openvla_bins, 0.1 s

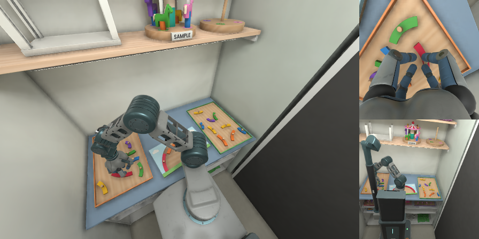R -330 293 706, 2 71 70, -88 35 -33, 24, tips 0 -21 157, 22 0 157, 0 22 158, -22 0 158. Base. Camera 785, 0 -69 -73

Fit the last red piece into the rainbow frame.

123 131 127 129 118 119 39 128 128 128 128 128 128 128 128 128 128 128 128 128 128 128
